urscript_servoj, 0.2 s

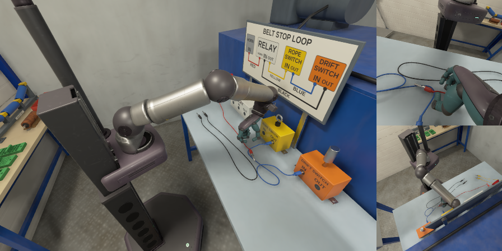R joints 36 71 41 60 138 -100 42, 513 -208 46, -11 -38 -92, -86 50 -10, 12, tips 17 28 106, 18 66 107, 7 44 74, -10 40 66, -22 39 59. Torso joints 725. Base. Camera 0 -566 652, 37 69 -62, 83 -55 -11
servoj([0.6246, 1.2440, 0.7120, 1.0442, 2.4065, -1.7464, 0.7398])
rq_move(223)
set_thumb([0.017, 0.028, 0.106])
set_index([0.018, 0.066, 0.107])
set_middle([0.007, 0.044, 0.074])
set_ring([-0.010, 0.040, 0.066])
set_little([-0.022, 0.039, 0.059])
set_torso([0.725])
set_base([0.000, 0.000, 0.0000])

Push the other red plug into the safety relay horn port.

servoj([0.6202, 1.2477, 0.7114, 1.0377, 2.4054, -1.7480, 0.7391])
set_thumb([0.018, 0.027, 0.106])
set_index([0.017, 0.066, 0.108])
set_little([-0.021, 0.039, 0.059])
set_base([0.000, 0.000, -0.0005])
